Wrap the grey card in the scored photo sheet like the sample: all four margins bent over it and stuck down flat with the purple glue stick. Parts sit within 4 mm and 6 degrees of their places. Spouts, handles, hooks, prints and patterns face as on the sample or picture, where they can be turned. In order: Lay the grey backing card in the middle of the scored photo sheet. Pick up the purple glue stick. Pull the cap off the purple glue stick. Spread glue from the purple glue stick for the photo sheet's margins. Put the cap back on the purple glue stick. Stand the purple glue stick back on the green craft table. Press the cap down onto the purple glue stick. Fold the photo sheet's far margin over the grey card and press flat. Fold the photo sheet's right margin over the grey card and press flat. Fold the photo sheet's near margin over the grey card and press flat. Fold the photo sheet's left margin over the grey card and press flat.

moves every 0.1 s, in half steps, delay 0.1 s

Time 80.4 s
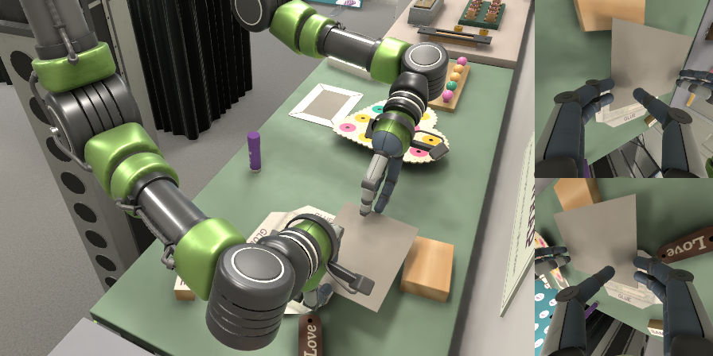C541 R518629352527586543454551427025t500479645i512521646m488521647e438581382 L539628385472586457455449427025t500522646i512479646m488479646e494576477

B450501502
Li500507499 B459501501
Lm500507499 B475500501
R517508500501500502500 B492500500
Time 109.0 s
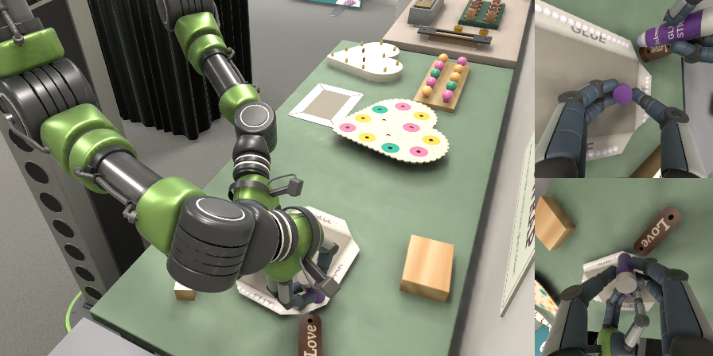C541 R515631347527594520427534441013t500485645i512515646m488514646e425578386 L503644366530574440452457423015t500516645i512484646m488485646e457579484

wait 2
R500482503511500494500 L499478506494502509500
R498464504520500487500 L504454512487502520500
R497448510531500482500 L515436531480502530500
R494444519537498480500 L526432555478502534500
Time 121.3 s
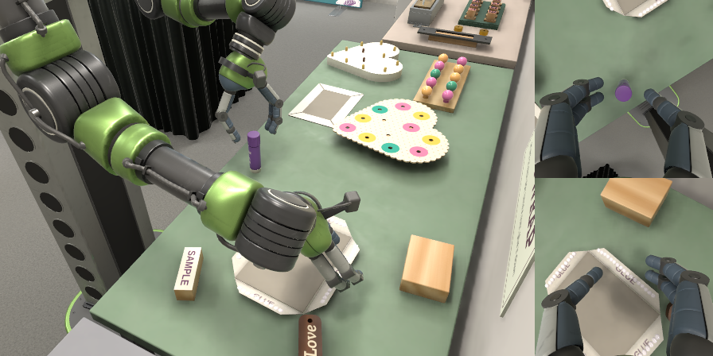C541 R528638365552584518523507403059t500461645i512538647m488538647e433576387 L493622436512596476408502461058t500538646i512463646m488463647e440583514

L556484528
L545508524
L525526514
L508544507
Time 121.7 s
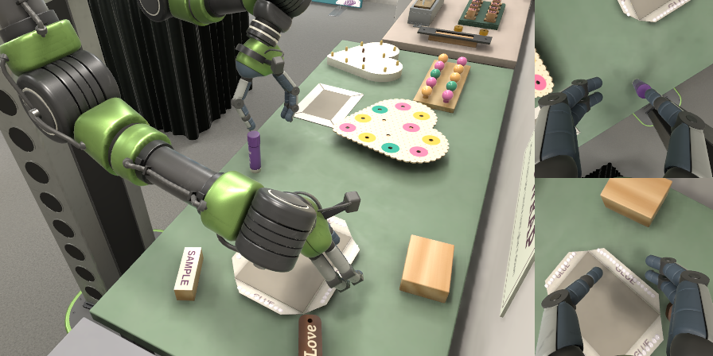C541 R528638365552584518523507403059t500461645i512538647m488538647e433576387 L501621439512596476408502461059t500539646i512463646m488463647e442583511

L500552503
L498546504
hold
L501534504
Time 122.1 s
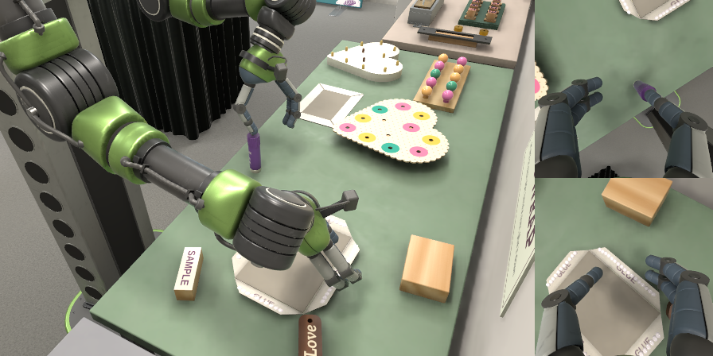C541 R527638365552584518523507403059t500461645i512538647m488538647e433576387 L501625439510596474408500462058t500538644i512463646m488463647e443583511

L501522504t500502502
L498496504t500502503
L498470501506500491500t500502503
L505464484499506486500
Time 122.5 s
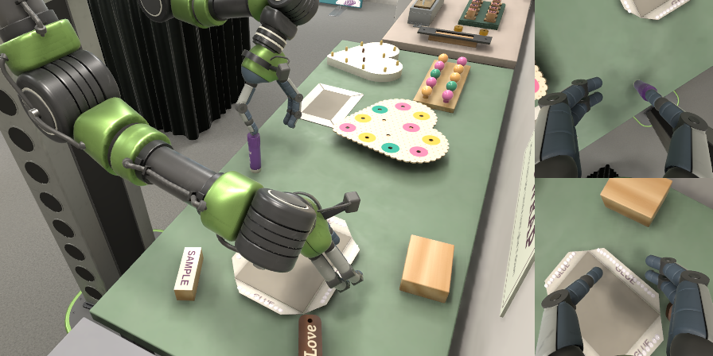C541 R528639365552584518523507403059t500461645i512538647m488538647e433577387 L501624440510596475408499461060t500540646i512463646m488463647e443583511

L516468461494512482500
L531498435490518480500t500499499
L546522411486522478500
L554540398485524479500
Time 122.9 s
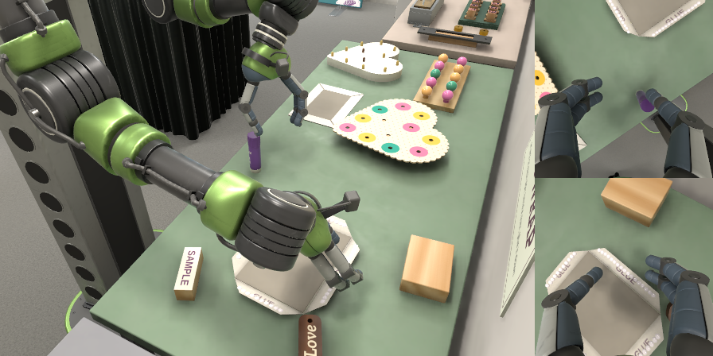C541 R527638365552584518523507403059t500461645i512538647m488538647e433577387 L505621432517594471406507468060t500540646i512463646m488463647e446583509

R501500502 L558546393483526477500
L556548391483526477500
L555548392483526477500
R497498502 L556546394483524477500
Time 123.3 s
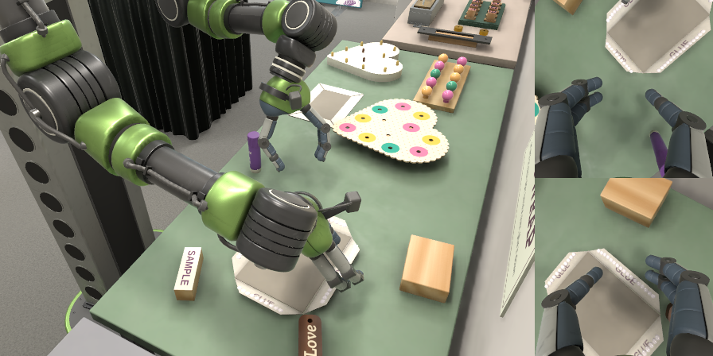C541 R528638365552584518522507403059t500461645i512538647m488538647e433577387 L516630411524588458403518483059t500539646i512463646m488463647e458581497

L554544398485524479500
L547538413487520482500
L536530431489516486500
L522518459
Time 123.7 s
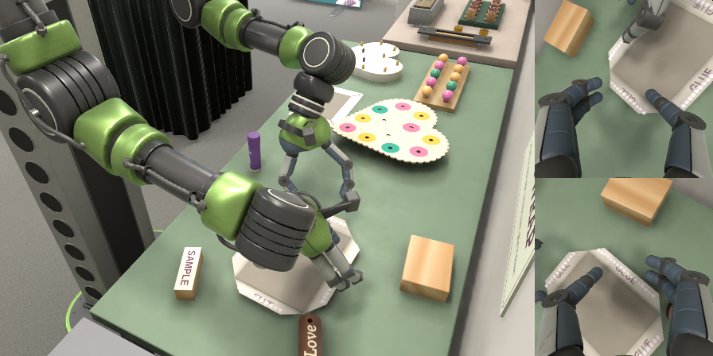C541 R528638365552584518522507403059t500461645i512538647m488538647e433577387 L524636396527582449404527493059t500539646i512463646m488463647e465578489

L509508481496504495500
hold
L500498503
hold
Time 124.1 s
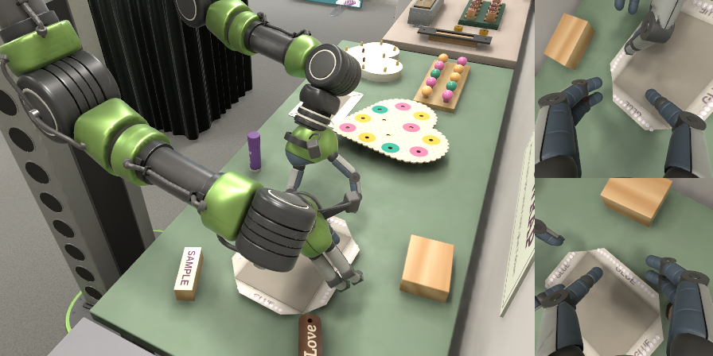C541 R528638365552584518523507403059t500461645i512538647m488538647e433577387 L526638392528580447405529495059t500539646i512463646m488463647e468577485

hold
hold
hold
hold
R498522501 L498518501
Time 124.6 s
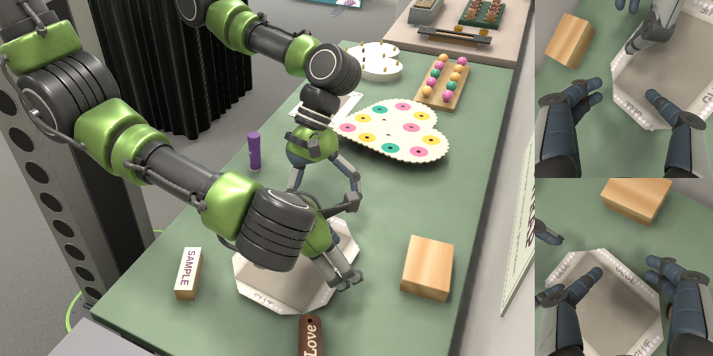C541 R528638365552584518523507403059t500461645i512538647m488538647e433577387 L526638392528580447405529495059t500539646i512463646m488463647e468577485

R498542501 L498538501
R498546501 L498542501500502500500
R497530502 L500530503
R492512506 L498516504
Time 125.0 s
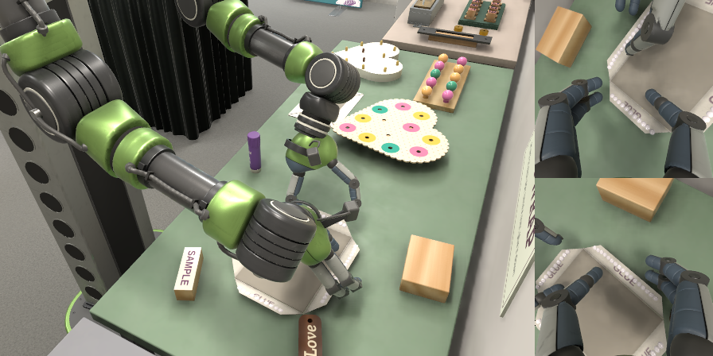C541 R528645365552584518523507403059t500461645i512538647m488538647e434576386 L526643392527580447405529495059t500539646i512463646m488463647e469576484

R486502511
R484498512
R486494511
R489488508 Lt500502501
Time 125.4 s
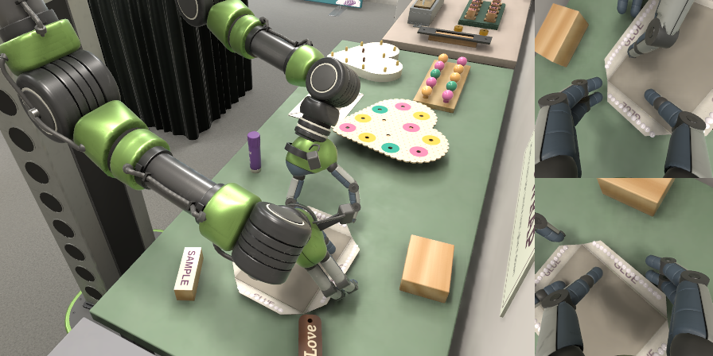C541 R526645366552584517523506403059t500461645i512538647m488538646e433577387 L526644392527580446404529495058t500538645i512463646m488463647e469576484

R487482510
R479484515 Lt500503501
R471488521
R465498523
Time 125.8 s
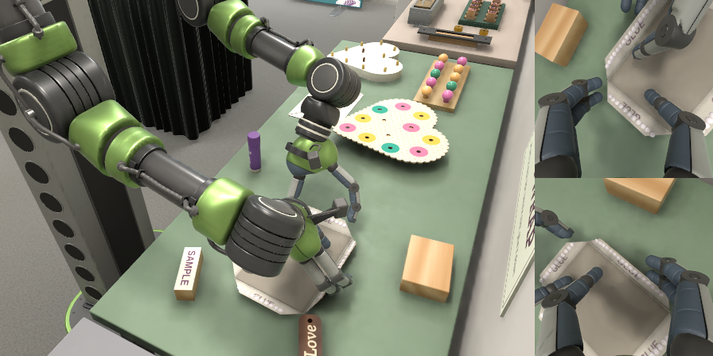C541 R523643368552584518523507403060t500461645i512538647m488539647e428578390 L526644392526580446404528495058t500538645i512463646m488463647e470576484

R463508525
R470516520 Lt500503500
R479522515 Lt500504500
R487518510m500498500
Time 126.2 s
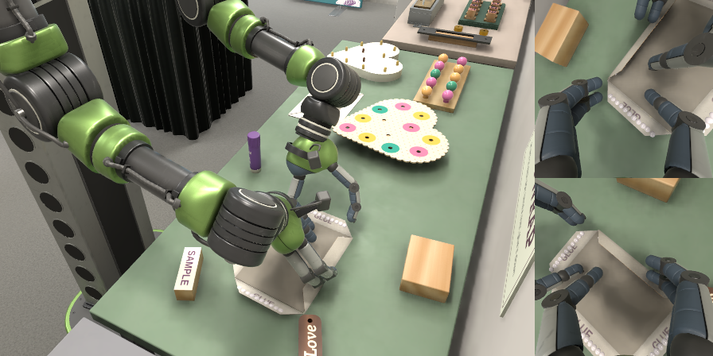C541 R518643371552584518523506403060t500461645i512538647m488539647e424580393 L526644392526580446404528495058t500538645i512463646m488463647e470576484

R492508506500502500500 Lt500504501
R490490503501508502500m500497501
R483470497504518502500m500496501
R464466482503526500500 Lt500504501
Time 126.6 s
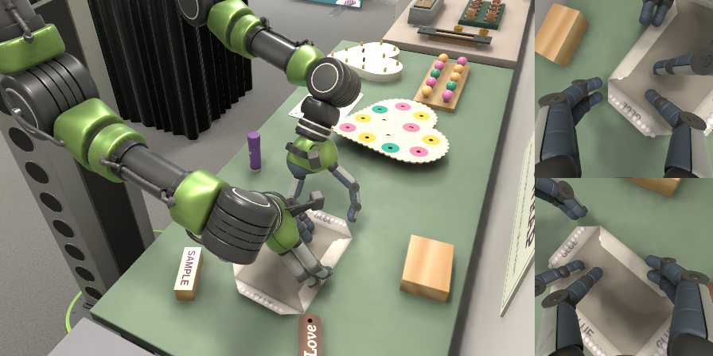C541 R517644372553584516522505403060t500461645i512538647m488539646e422581394 L526644392527580446404528495059t500539645i512463646m488463647e470576483

R438474466503530500500m500499500
R419488458502532499500m500501500
R413496453500534500500
R416500453500532500500
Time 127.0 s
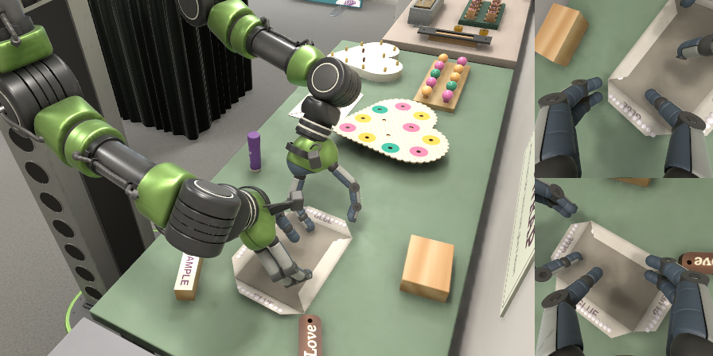C541 R508640367554584509506507400059t500461645i512538647m488537647e413582399 L526644392526580446404528495059t500539646i512463646m488463647e470576483

R425504459500528500500 L498508504
R450518472500518500500
R474532489 Lt500505500
R493534498
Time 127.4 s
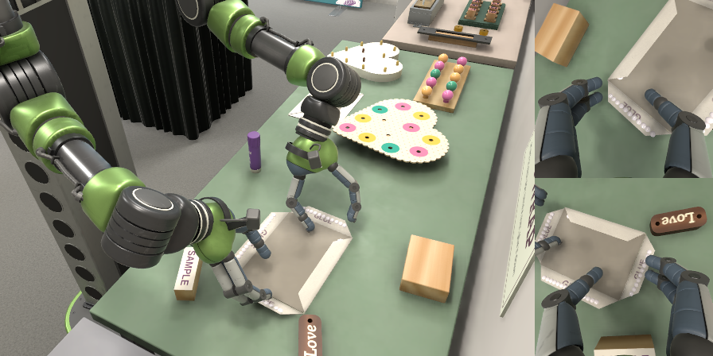C541 R495641359555583500489507401059t500461645i512538647m488537647e405583406 L526644392527580446404528495058t500539646i512463646m488463647e470576483

R501526504
R504512509 Lt500505501
R506504515m500501500
R507500517m500501500
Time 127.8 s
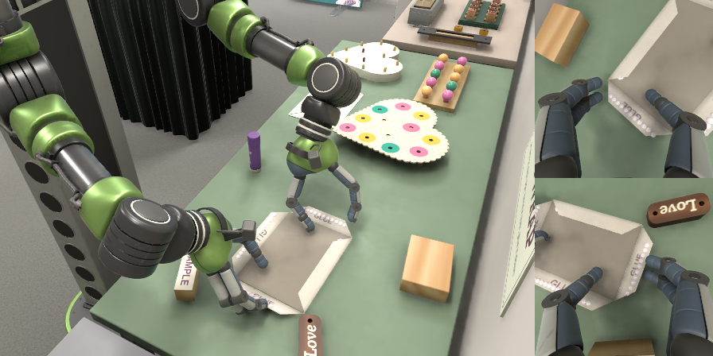C541 R495645359555583499488507401059t500461645i512538647m488537646e405583406 L527644392527580446404529495059t500539645i512463646m488463647e470576483

R508496514
R508488514
R509484516m500498500
R512484523
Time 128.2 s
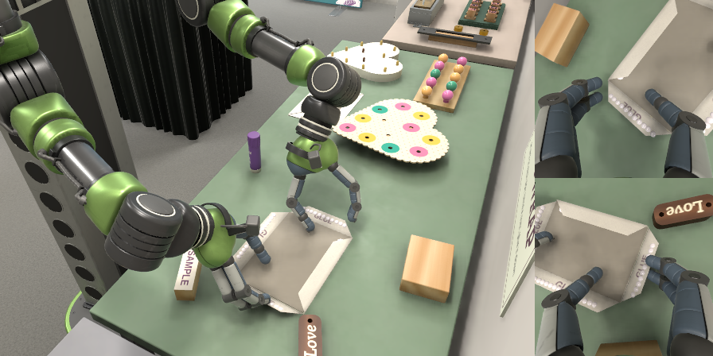C541 R496644361555584499488507401060t500461645i512538647m488540646e405583406 L527644392526580446404528495059t500539646i512463646m488463647e470576483

R515488531
R519498536
R521508539m500497500
R518520531m500496500 Lt500505500
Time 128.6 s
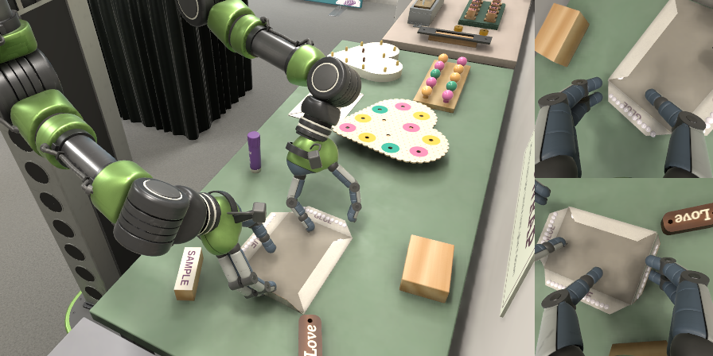C541 R499642365555583499488507401060t500461645i512537646m488541646e404583407 L527644392527580446404529495059t500539646i512463646m488463647e470576483

R512526523i500503501m500495501
R507518512i500502500
R500512507m500496501
R499512506
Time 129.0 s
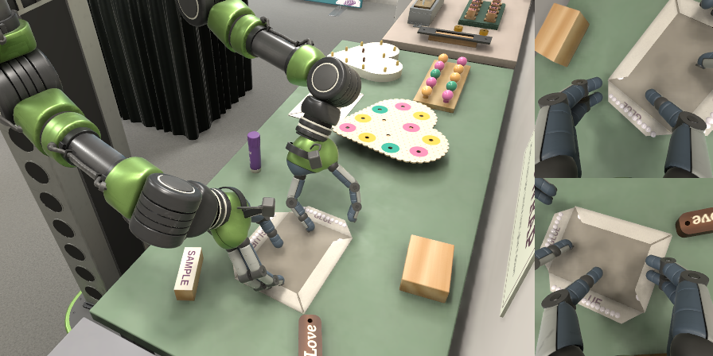C541 R501644369555583498488506401060t500461645i512538647m488539646e403583407 L527644392527580446404529495059t500539645i512463646m488463647e470576483

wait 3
Rm500495501
hold
Lt500506501
hold
hold
R499496506500500500500t500491500i500508500m500504502
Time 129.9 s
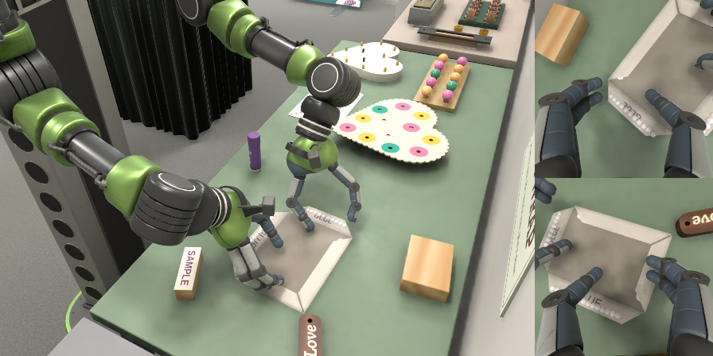C541 R501644369555583497488505401060t500461645i512538646m488539646e403583408 L526644392527580446404529495059t500539646i512463646m488463647e470576483

R496480505496500501500t500483500i500517500m500515502
R478472504488500501500t500476500i500524500m500527500
R458470501484500502500t500473500i500522501m500528499
R438482501481500501500t500480500i500519500m500522498
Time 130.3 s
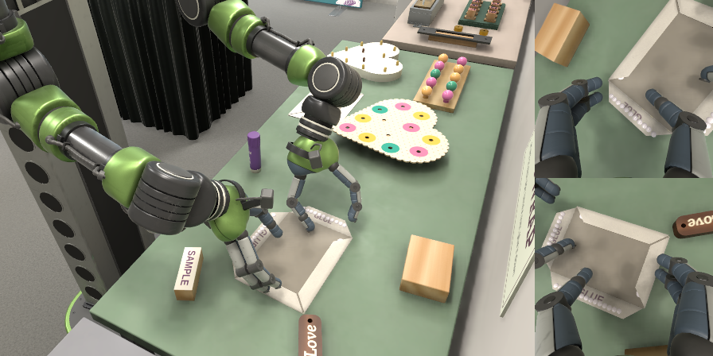C541 R498641370554584493488499401107t500437646i512561647m488562648e400583411 L527644392526580446404528495060t500540646i512463646m488463647e470576483

R430492499480500503500t500488499i500513499
R432498498481500501500i500507499m500504499
R440504500484500502500
R460518500 Lt500505500
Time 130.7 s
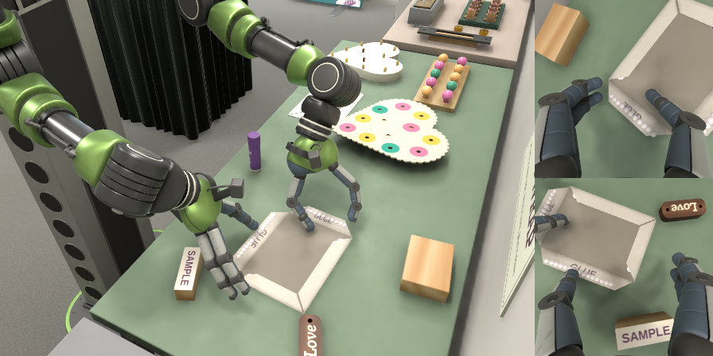C541 R487640369553583484488488401126t500426645i512573646m488573646e391581418 L527644392527580446404529495059t500539646i512463646m488463647e470576483

R480534500
R494534499498500501500
R502526499
R508510497
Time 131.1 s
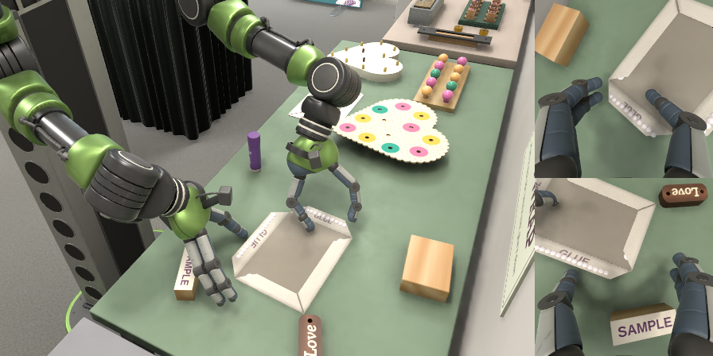C541 R485645369553583482488486402126t500426645i512574646m488573646e391581419 L527644392527580446404529495059t500539645i512463646m488463647e470576483

R511504494
R512498493t500501501
R512492493
R511486494
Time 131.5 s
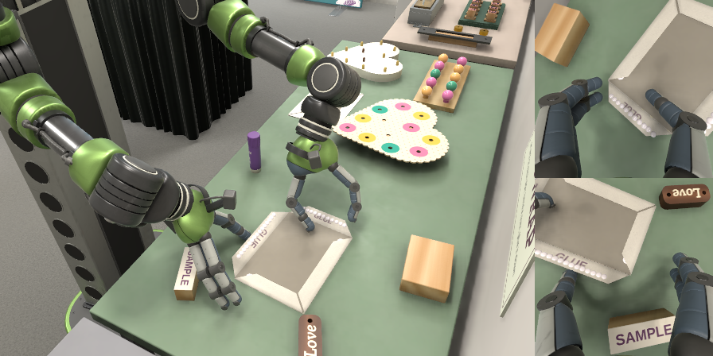C541 R486645368553583483488487402126t500424645i512574646m488573646e392581418 L527644392527580446404529495059t500539645i512463646m488463647e470576483

R512482493t500502501 Lt500504501
R520484487
R529488481
R538498477
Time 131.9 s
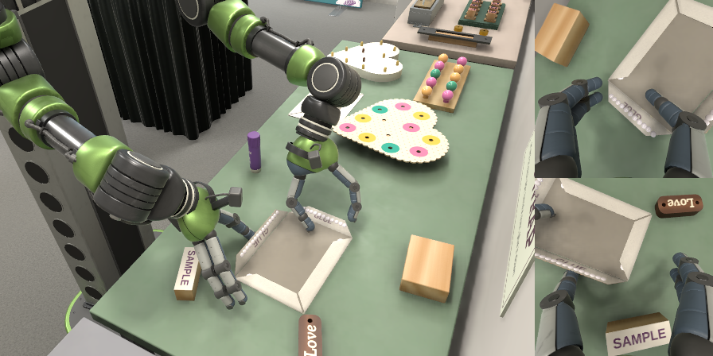C541 R489643366553583482488486402126t500425646i512574646m488573646e393582417 L527644392527580446404529495059t500539646i512463646m488463647e470576483

R539508476
R531516482
R519520489
R508518497
